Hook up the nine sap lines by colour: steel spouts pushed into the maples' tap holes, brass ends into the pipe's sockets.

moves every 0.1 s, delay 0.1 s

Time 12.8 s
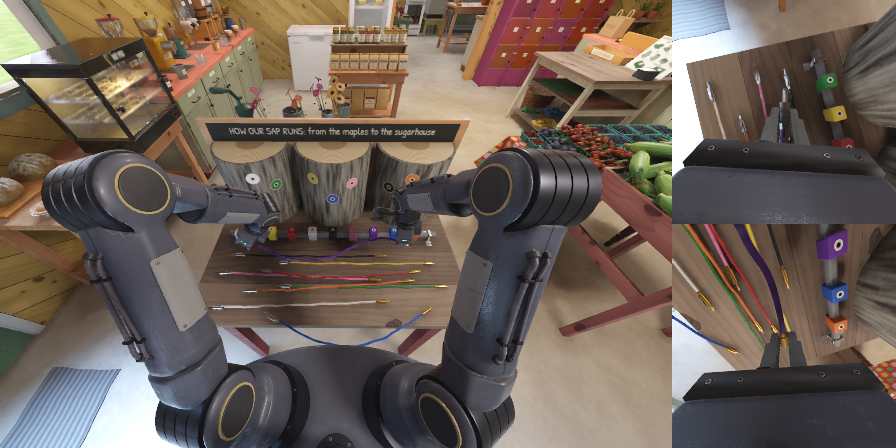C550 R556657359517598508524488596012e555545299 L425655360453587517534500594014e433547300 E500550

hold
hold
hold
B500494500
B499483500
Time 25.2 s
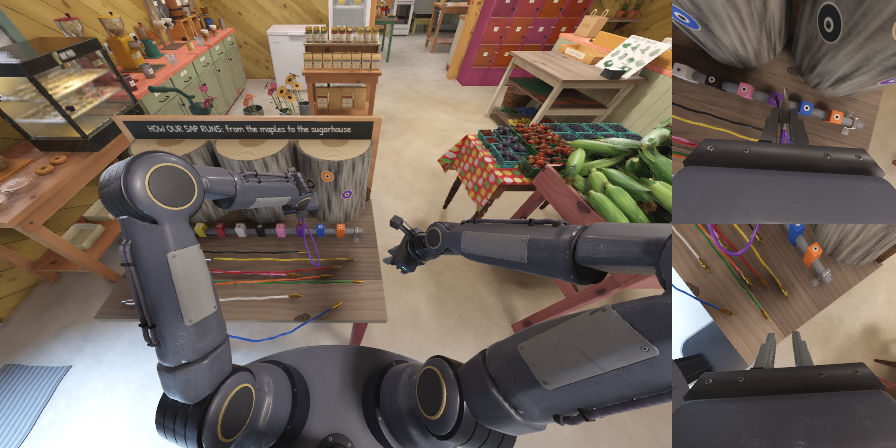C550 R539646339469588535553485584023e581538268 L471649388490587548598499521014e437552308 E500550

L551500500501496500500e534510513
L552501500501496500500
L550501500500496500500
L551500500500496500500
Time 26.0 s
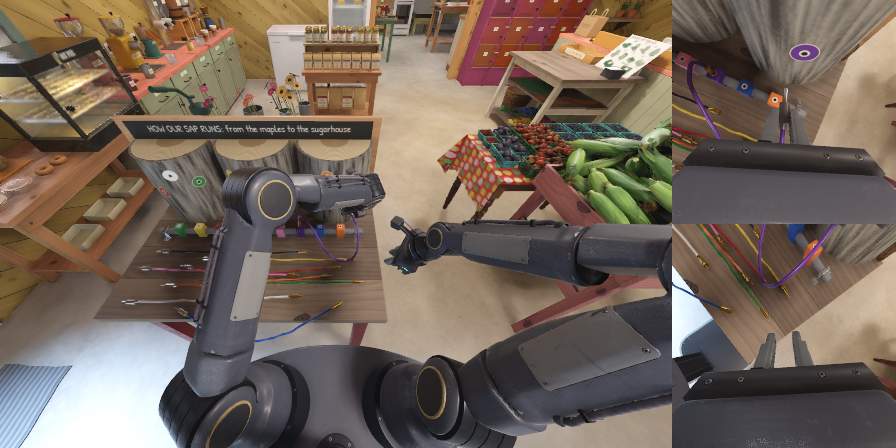C550 R539646339469588535553485584023e581538268 L515650391483586547594500533014e471566317 E500550

L508506523
L500503517500499499500
L497501509
L498500502
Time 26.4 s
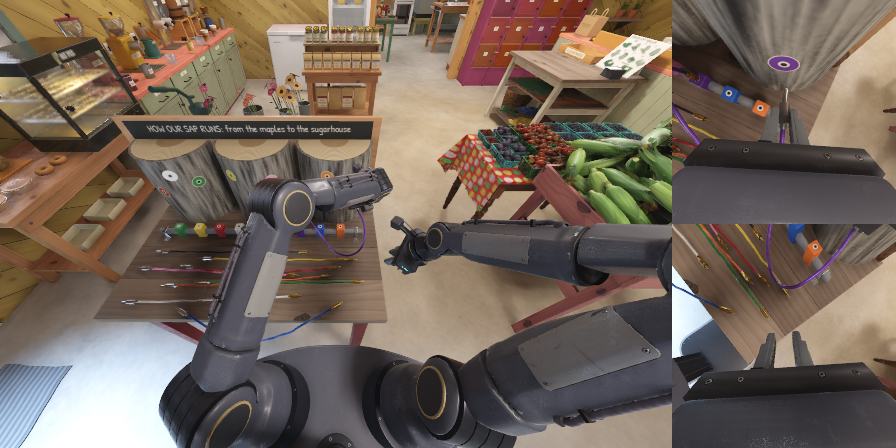C550 R539646338469588535553485584023e581538268 L517652399483587547594500535014e475573321 E500550

hold
L499498499
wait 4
R498500499 L497499499
hold
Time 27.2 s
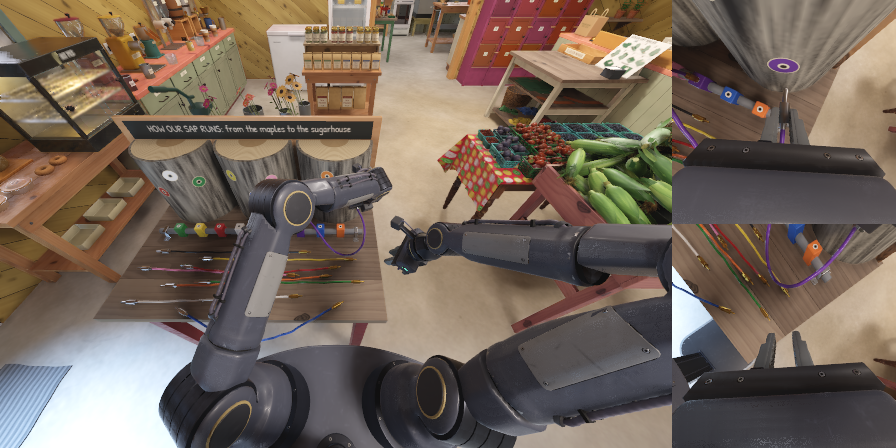C550 R539646339469588535553485584023e581538268 L517652399483587547594500535014e475572321 E500550

hold
hold
L495499504
L491499509
L490499512
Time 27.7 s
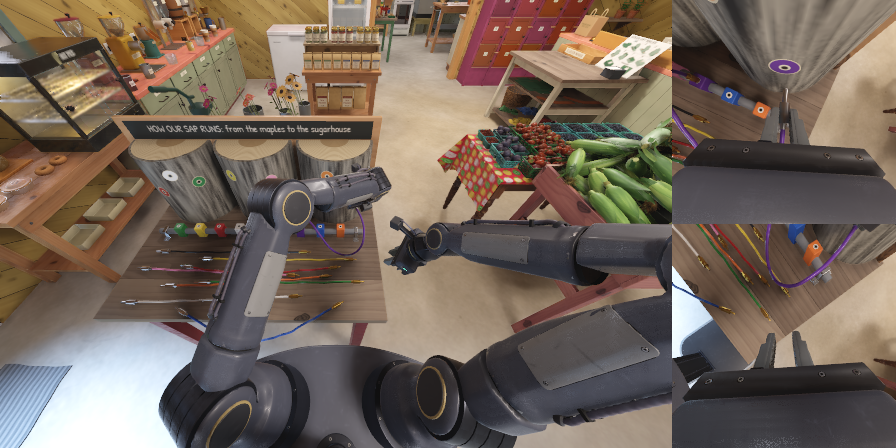C550 R539646339469588535553485584023e581538268 L516652400483587547594500535014e474573321 E500550

L492499511
L494499510
L494499510
L494499510501500501500
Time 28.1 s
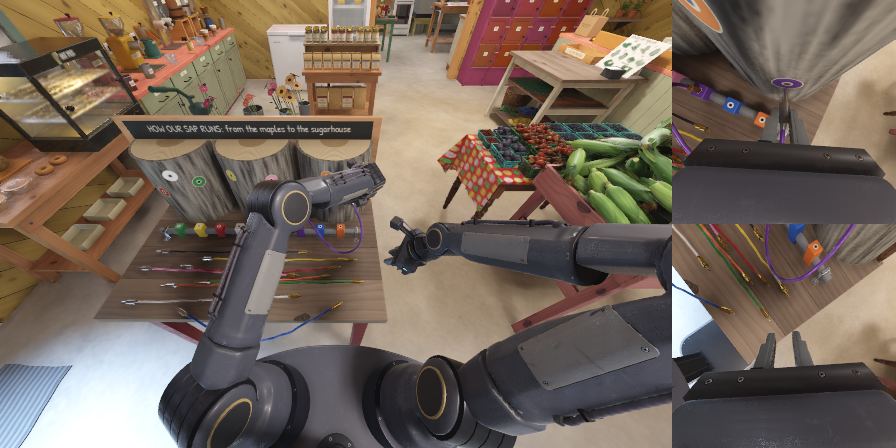C550 R539646339469588535553485584023e581538268 L513652405483587547594500535014e473575323 E500550

L494499509
L494498506
hold
hold
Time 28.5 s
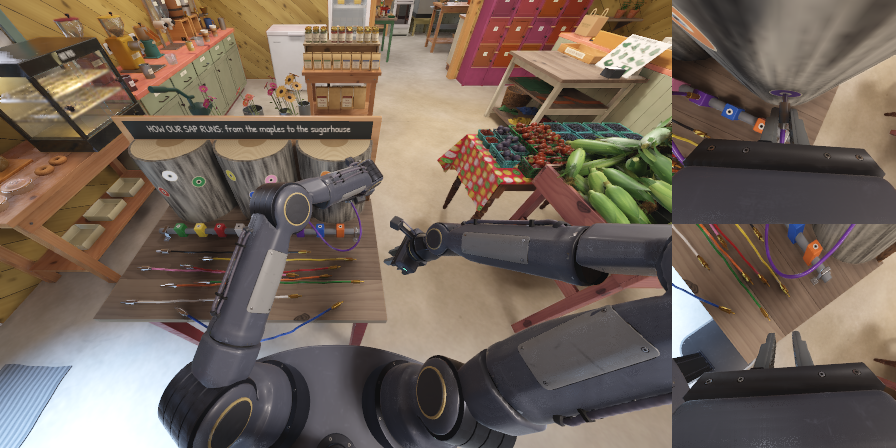C550 R539646339469588535553486584023e581538268 L512653408483587547594500534014e473577324 E500550

hold
L493497506502499501500
L490497510503498501500e497507505
L488497513e497508505
L487497514503498501500
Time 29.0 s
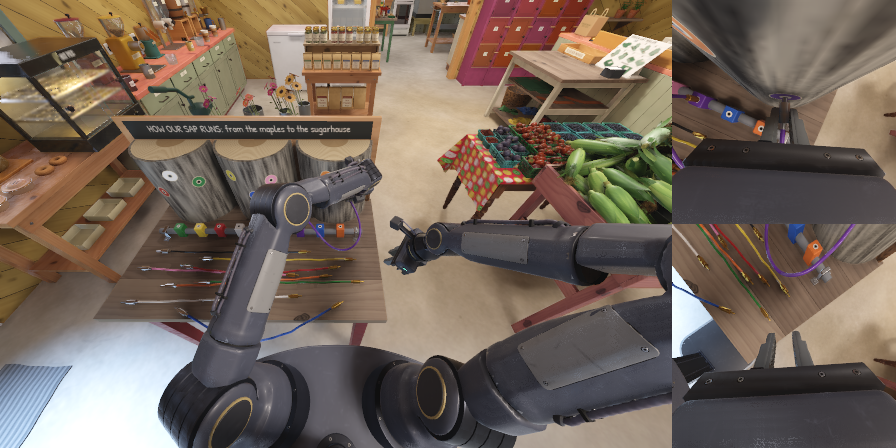C550 R539646339469588535553485584023e581538268 L511653410483586547594500534014e472579325 E500550

L485497517
L484497516504498502500
L484497515
hold
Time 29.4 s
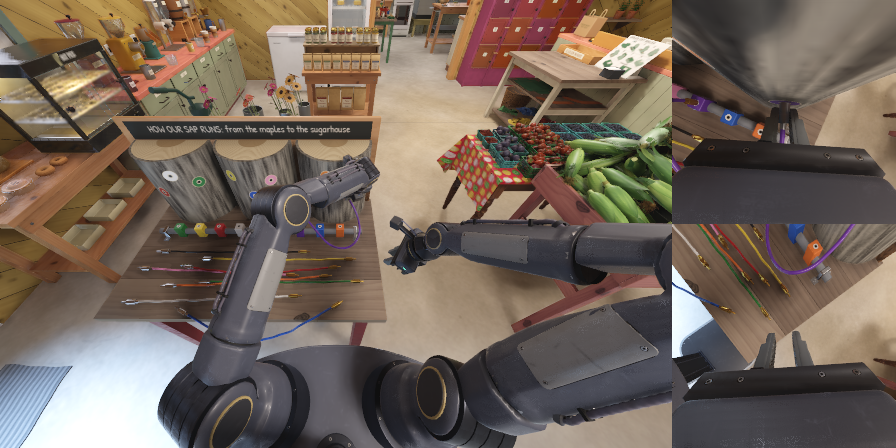C550 R538646339469588535553485584023e580538269 L510653412483587547594499534014e472581327 E500550

L485497515
hold
L486497514
R498501501499500499500 L493498507502499501500
R497502500499499498500 L499499499501500500500
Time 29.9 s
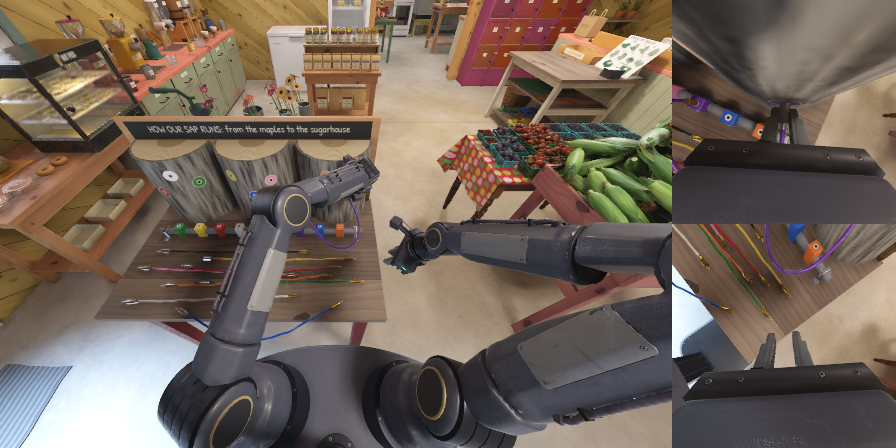C550 R538646339469588535553485584023e580538269 L510653412484587547594499534014e472581327 E500550

R496502499499498498500 L501499498500500500500
R497503497498498497500 L500499498500500500512
R497504497498498496500
R495505497498498496500 L499499499
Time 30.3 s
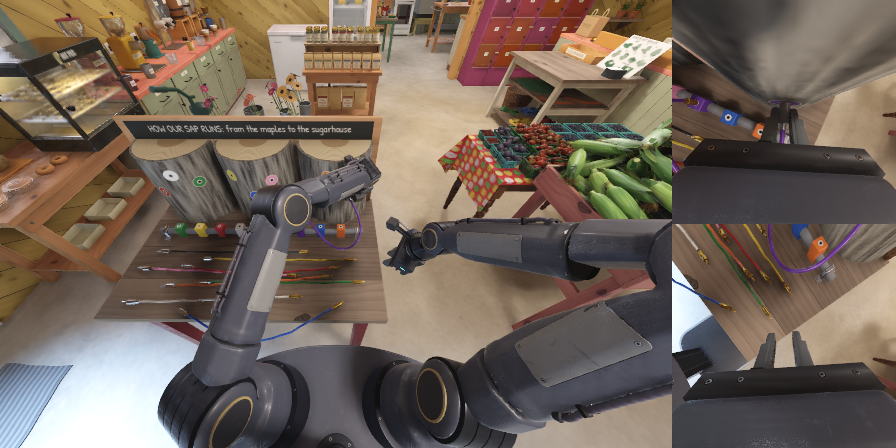C550 R538647338471590532550486585023e580538270 L512653411484587547594499534014e473580326 E500550

R494506496497497495500
R495506496497496494500 L499498499
R494507496497496494500 L499495497
R493508496497496494500 L500492495500500500497
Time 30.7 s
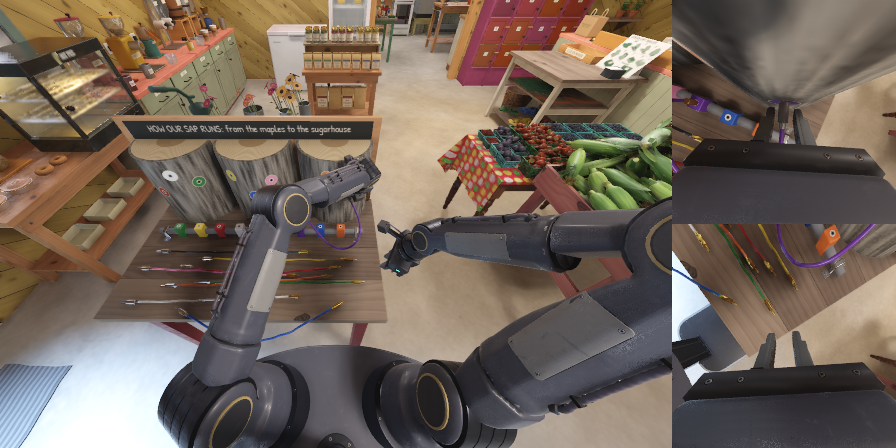C550 R536650337477593527545486588023e578539274 L511652411484587547594499534026e472580326 E500550

R494508496496496493500 L501487493
R494507496496496493500e493503516 L503482490
R493507496497496493500e493504516 L505473484
R493507497497496494500e491503516 L507463479
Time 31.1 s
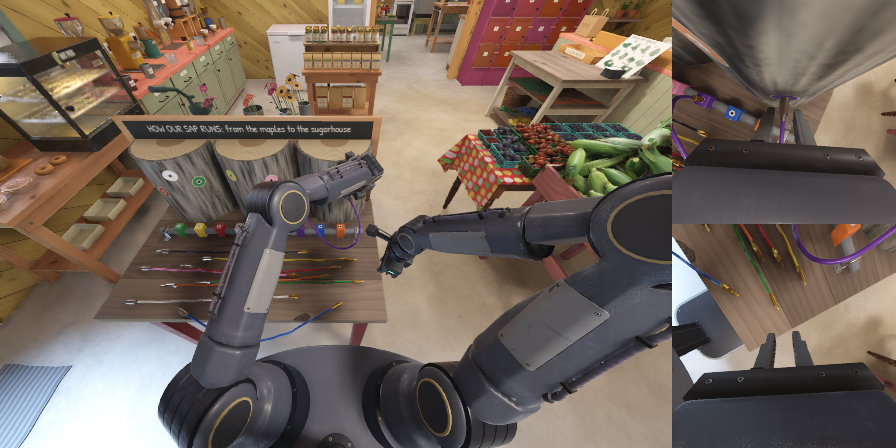C550 R534654336485597521538487591023e575539280 L513647408484587547594499534023e472576324 E500550

R493507497497496494500e489503515 L507456475
R494507497497496493500 L507453473
R494507496497496493500 L503453472500499500500
R493507497497495493500 L497455471500498500500
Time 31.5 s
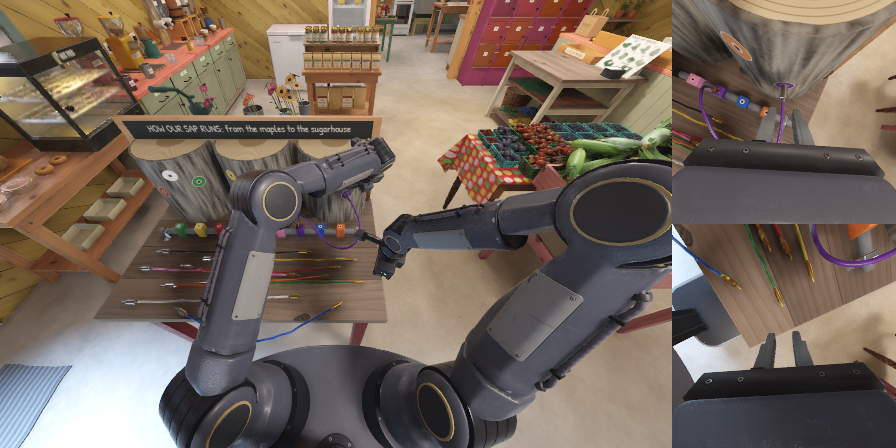C550 R531657335493599516532487594023e570540286 L516628398484587547594499534023e470565317 E500550

R493507497497495493500 L480466472500496501500
R493507497497496493500 L463478474500494501500e471475482
R492506497497496493500 L451489478500492501500e465478483
R492507497497496493500 L446496480499492501500
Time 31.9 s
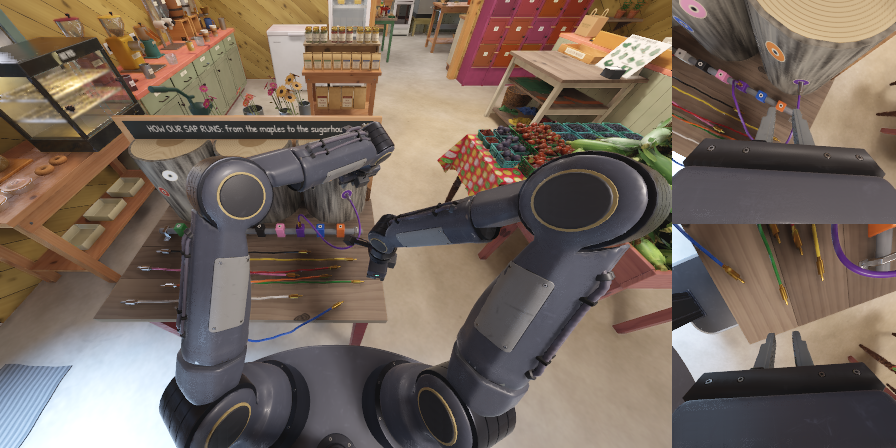C550 R529660334502599511524489596023e564542292 L506615387480586547592500540023e463553308 E500550

R493506497498495493500 L445499481499492502500
R493506497498495494500 L447500481500492502500
R493506498498495494500 L446499481500491502500
R493506498497496493500 L446499481500492501500
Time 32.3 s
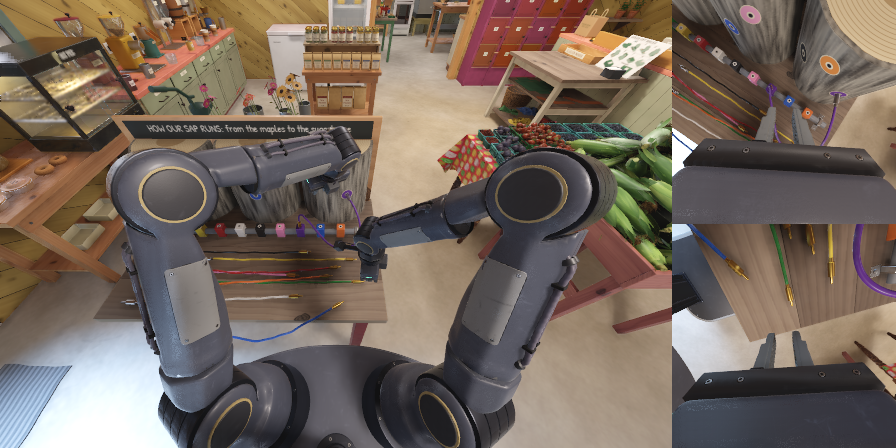C550 R526663333511599507516491598023e558544297 L483615379473586544586502550023e449545299 E500550

R493506498498496493500 L446499481500492501500
R492506498498496493500 L447499481499492501500
R493506498498495493500 L447499481499492502500
R493506498498495493500 L447499481500492502500
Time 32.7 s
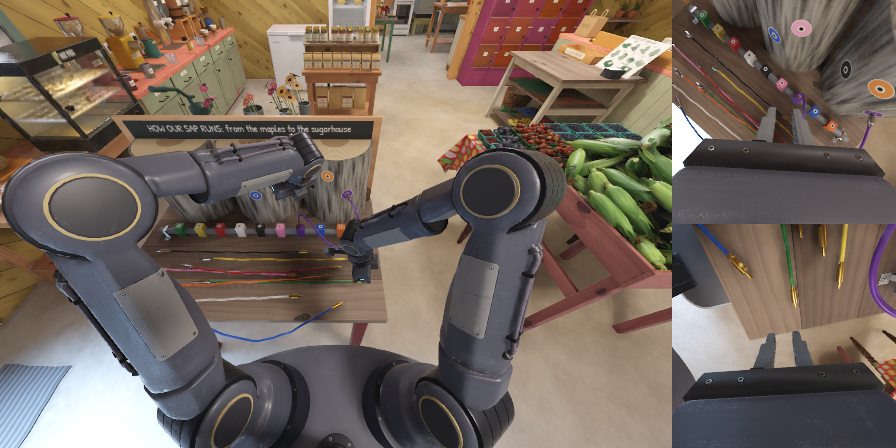C550 R523666333521598505509493599023e551546302 L461615372467586540580503560023e438540289 E500550

R493505498498496493500 L448501480500491501500
R492505499498496493500 L449503479500490501500
R492505499499495493500 L449506476500489502500
R492505499499495493500 L450509474500489502500
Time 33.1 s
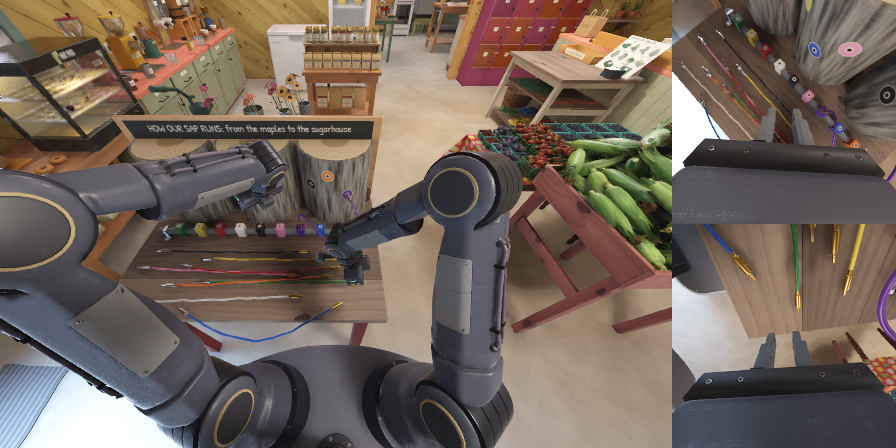C550 R519669333532595504501495600023e541550306 L436617362459585534570505572023e428537277 E500550

R493505499499496493500 L453513473500488501500
R493505499499496493500 L455516471500487501500
R493505499499496494500 L457519470500486501500
R493504499499496494500 L458521468500486501500
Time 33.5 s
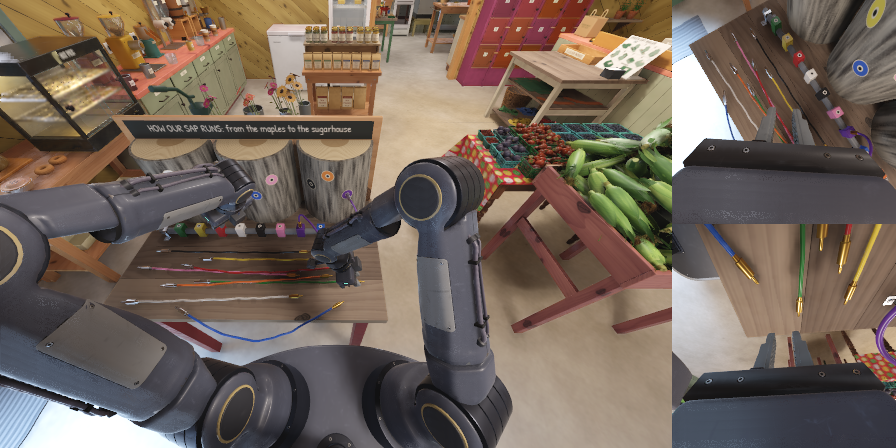C550 R516671333540591505495497600023e535553308 L419622352453584527558505582023e425536271 E500550

R494503499499497494500 L459522468500486501500
R495503500499497495500e489509506 L459521468500486501500
R497502500499498496500 L463519471500487501500
R498502499500498497500 L467517474500488501500
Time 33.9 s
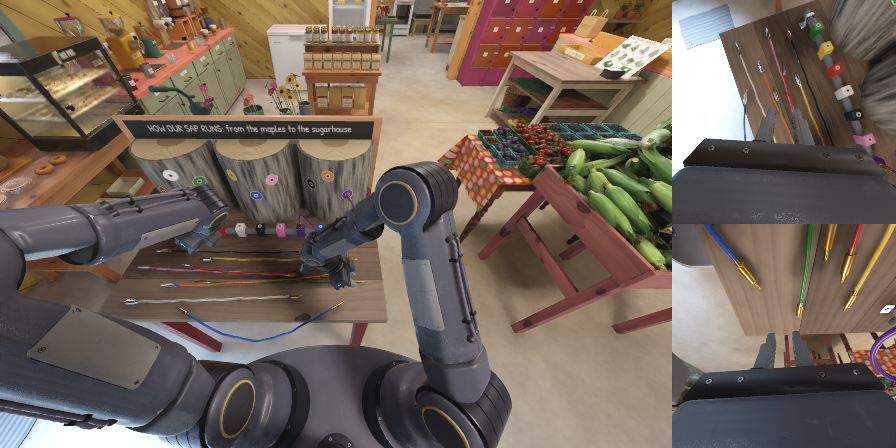C550 R514672333547588505491499600023e528557310 L401632339448584517540506591023e422536267 E500550

R498501499500498498500 L475513480500491501500
R498501499 L484508486500494501500
L493504493
R501499499500500500500 L499500497
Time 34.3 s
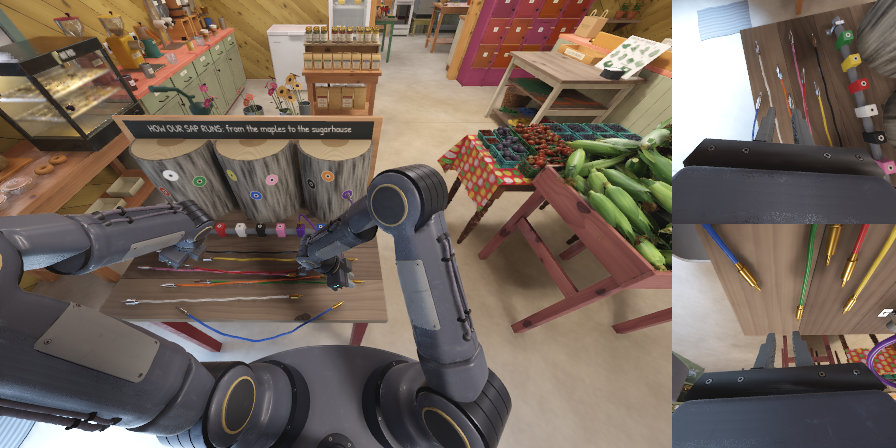C550 R513673333549587506489500599023e526558310 L392637332445583511529506596023e421537267 E500550

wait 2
R501500499
hold
R502500499
R502500499 L502499499
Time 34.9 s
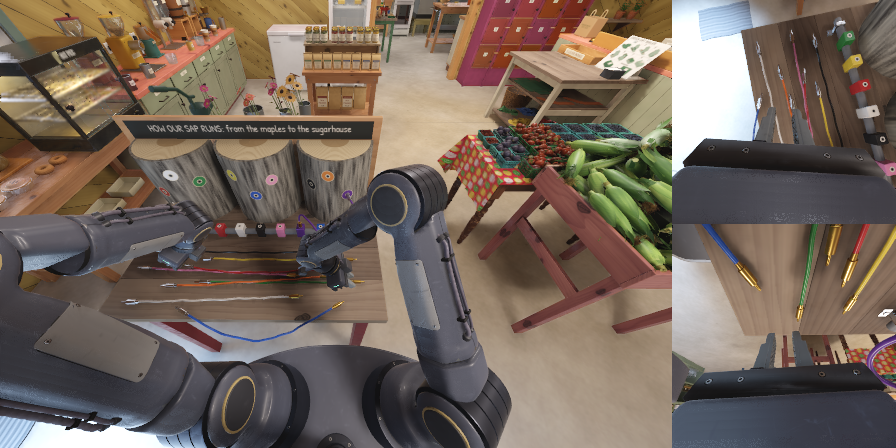C550 R513673333549587506489500599023e526558310 L391637332445583511529506596023e421537267 E500550

R502500499
L502499499
hold
hold
B500504500
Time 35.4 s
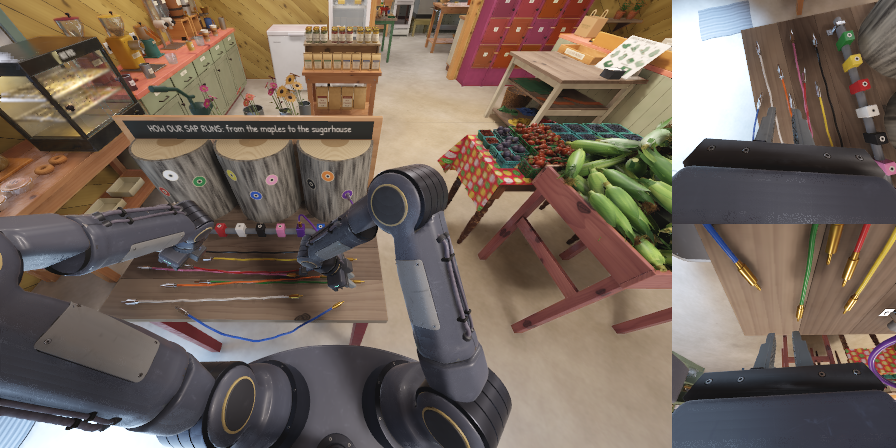C550 R513673333549587506489500599023e526558310 L392637332445583511529506596023e421537267 E500550

B500514500
B501529500
B501543500
B502554501
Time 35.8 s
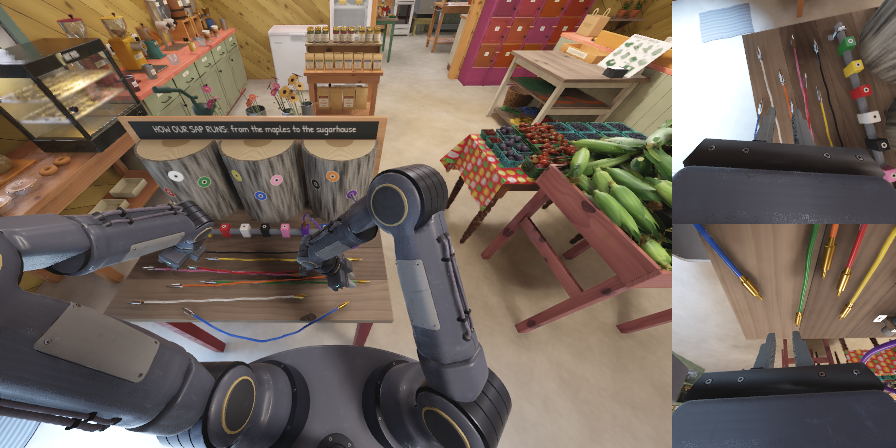C550 R512673333549587506489500599023e527558311 L391637332445583511529506596023e422537267 E500550

B502559501
B502560500
B501556500
B501547501
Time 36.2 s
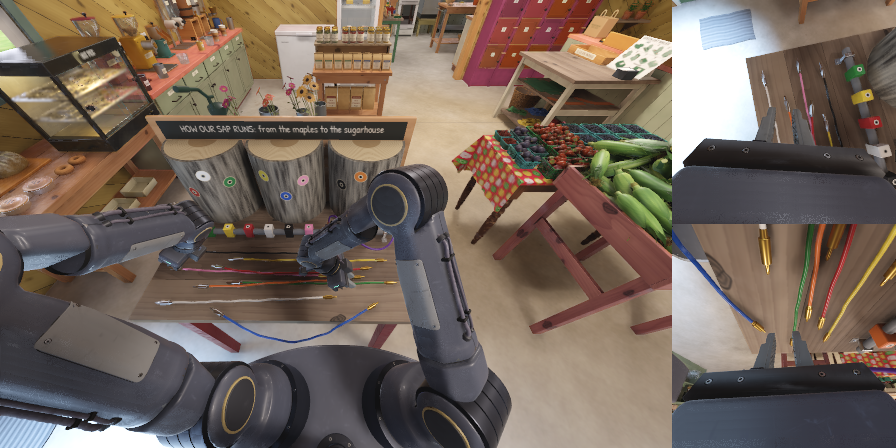C550 R513673333550587506489500599023e529558310 L392638332445583511529506596023e425537266 E500550

B501535501
B500520500
hold
hold
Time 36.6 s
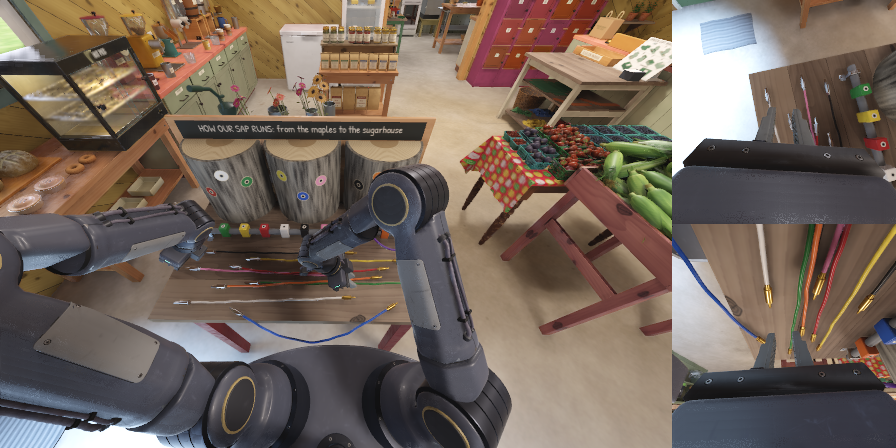C550 R514673333550587506489500599023e528558310 L393637332445583511529506595023e423537266 E500550

hold
hold
hold
hold
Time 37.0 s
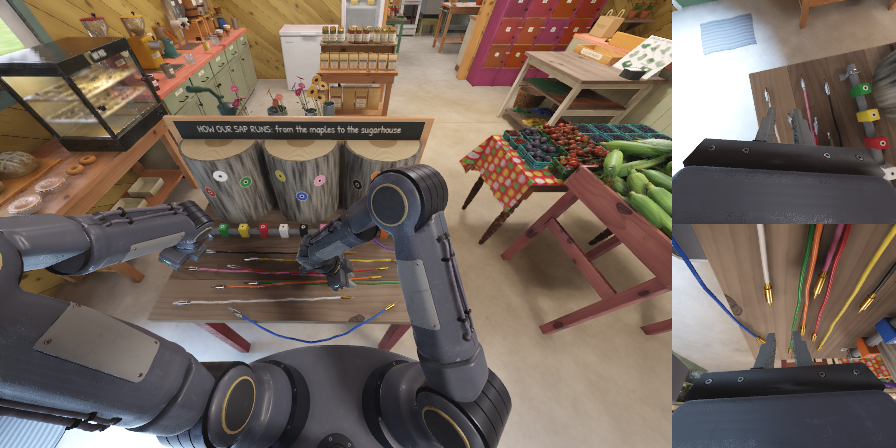C550 R513673333549587506489500599023e526558310 L392637332445583511529506595023e421537267 E500550

hold
hold
R503504497499500500500 L498503504501499501500
R505509496497499500500 L495509510501498501500
R505516499499500500500 L491516518501496502500
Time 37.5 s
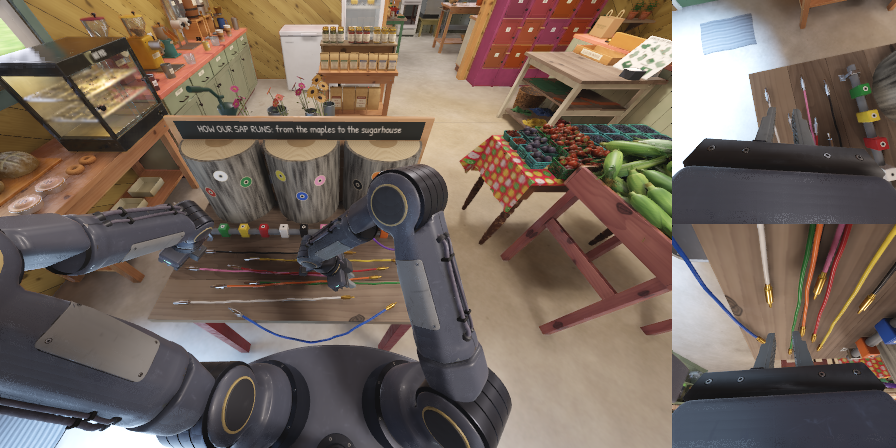C550 R513674332549587505489500599023e526559311 L391638333445583511528506596023e421537268 E500550

R503519505502501500500 L488520525502495502500
R502514518 L484525531503494503500
R501506530 L483528532504493503500
R501502537 L485529533504493501500
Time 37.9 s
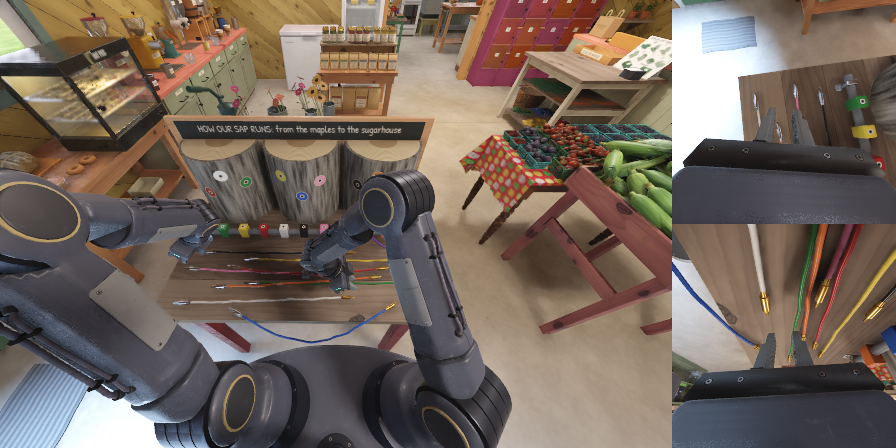C550 R515681337550587505489500599023e524565315 L385648345441580509520504598023e423544289 E500550

R501502540e506516514 L486531534503494500500
R502502540e506517515 L487532534502494498500
R502502540e505518514 L489534533501494496500
R501501538e503518513 L491534533501494494500
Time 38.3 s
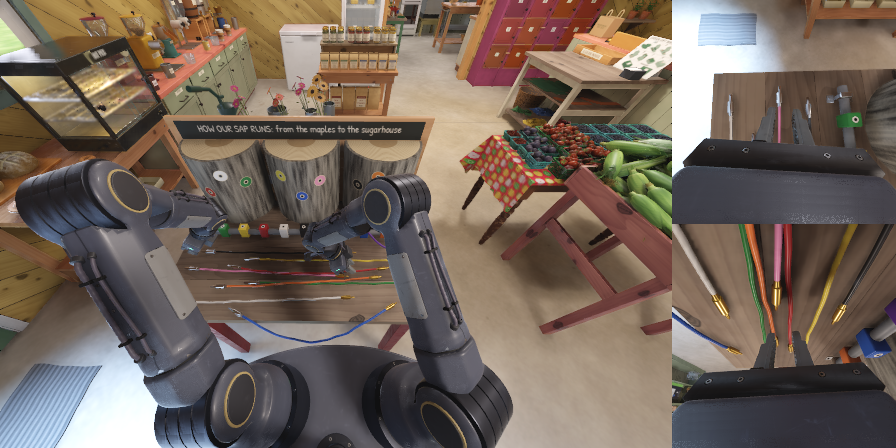C550 R515682352550587505489501599023e525570319 L379660357441580506512501599023e422553303 E500550

R501501536 L492535532500494494500
R501501531 L494532526500495494500
R501502525 L496530520500497495500
R501500518 L498523511501498497500
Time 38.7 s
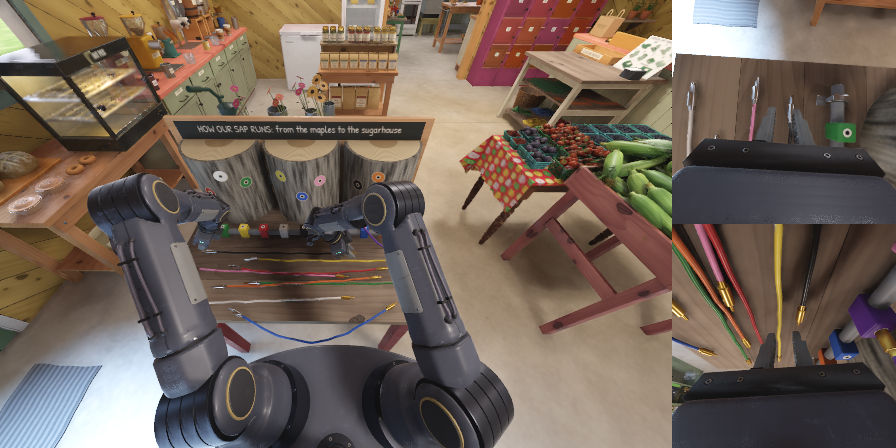C550 R515683367550587505489501599023e526577324 L376675370448585501503501600023e418569315 E500550

R501500512 L500516504
L501507500
R501500501
hold
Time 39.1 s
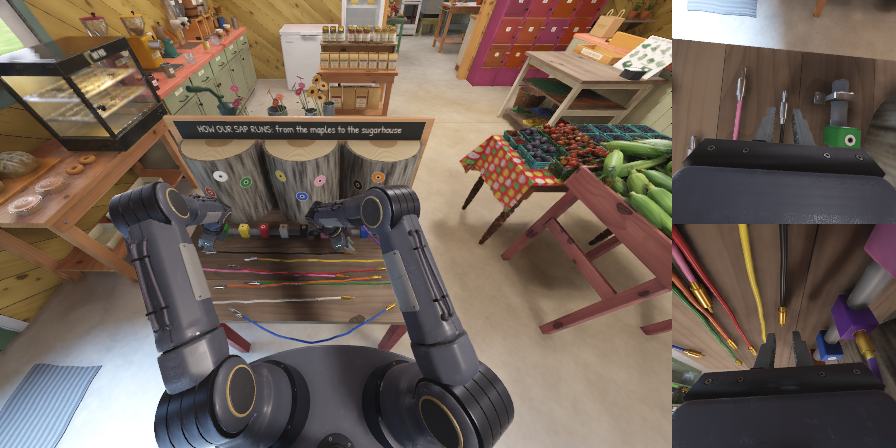C550 R515683373550587505489501599023e526581326 L375683373450587500501500600023e416576319 E500550

hold
hold
R501500499500502500500 L500502499
R500502499500505500500 L499506500
R500505498501510500500 L498510500500501500500
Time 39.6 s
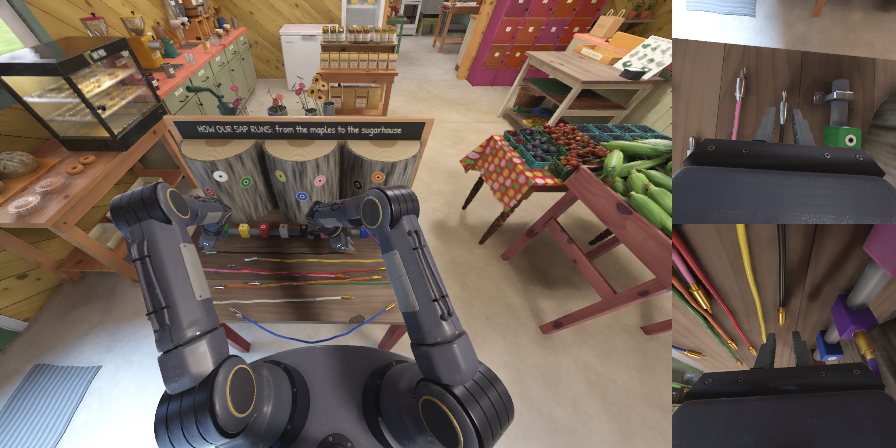C550 R515683373550587504491501600023e526581326 L375684374450587501501500600023e416576320 E500550

R499507499501513500500 L498511500
R499508498500515500500 L499510499500501500500
R499508499500515501500 L500508499
R499508498500513501500 L500505499
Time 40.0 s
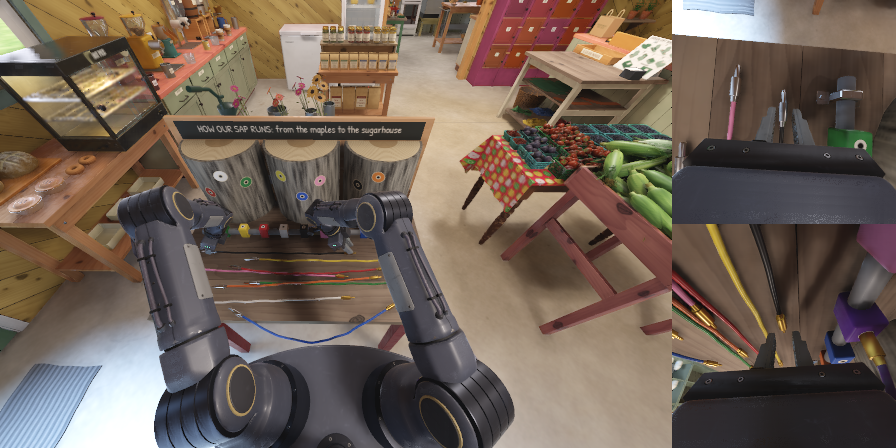C550 R514687373549587494513500599023e524587328 L374689374450587501502500600023e416580321 E500550

R500507498500510500500 L500505499
R500507499500506500500 L500505499
R500509499500503500500 L500506499
R501510499 L501505499
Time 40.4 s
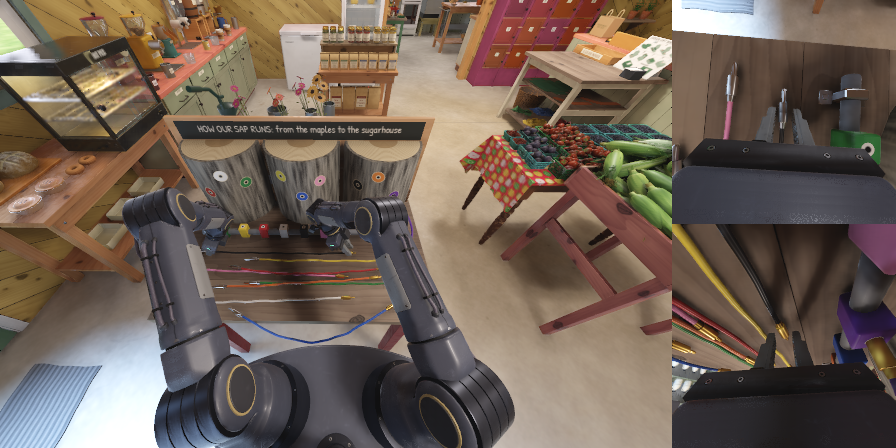C550 R514690373548587488523500597023e524591329 L373691374450587501502500600023e416581322 E500550

R501509499 L501504499e497506501
hold
hold
hold
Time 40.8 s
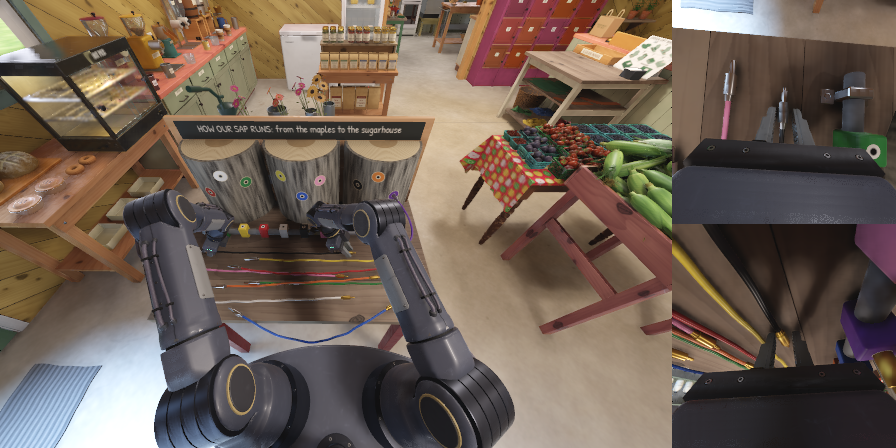C550 R514693373549587488523500597023e523594330 L373693374450587501502500600023e415583323 E500550

R501500499500500500477 L501500499500500500477
hold
hold
hold
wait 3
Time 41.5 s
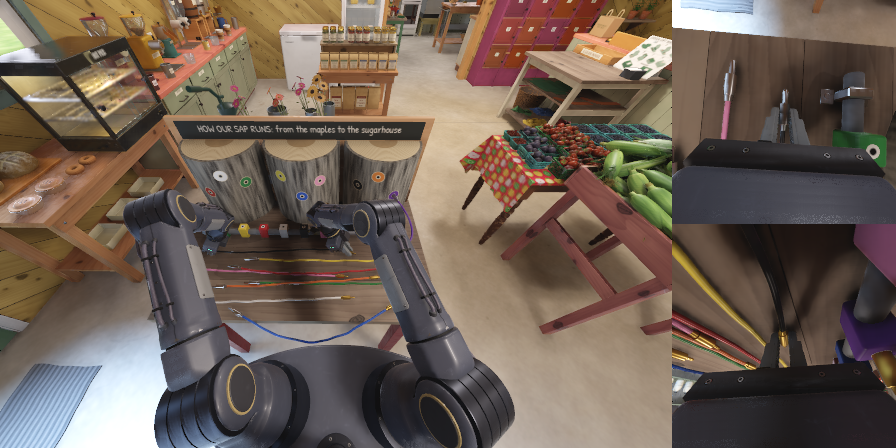C550 R514693373549587488523500597012e523594330 L373693374450587501502500600014e415583322 E500550

hold
R500492499 L501492499
R500483497 L501483498
R501471491501501501500e509476495 L501471492500501500500
R501466482501501502500 L502465483500503500500
R500473467502501503500 L501471468500505501500
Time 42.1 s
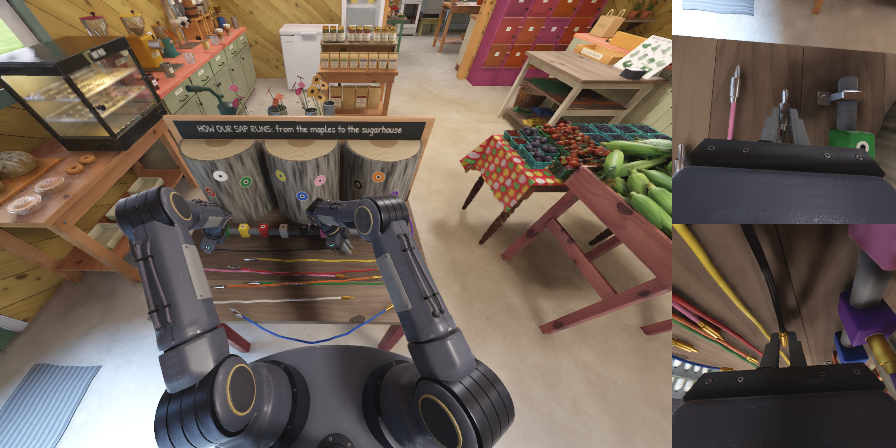C550 R514686371548587488524500597012e525588328 L374687373450587501503500600014e415578319 E500550

R499484453502502504500 L501482455500507501500
R499491447503502505500 L502490449500508500500
R499492445503502506500 L502491448500509500500e500472475
R498491446503502506500e497462471 L502489450500510500500
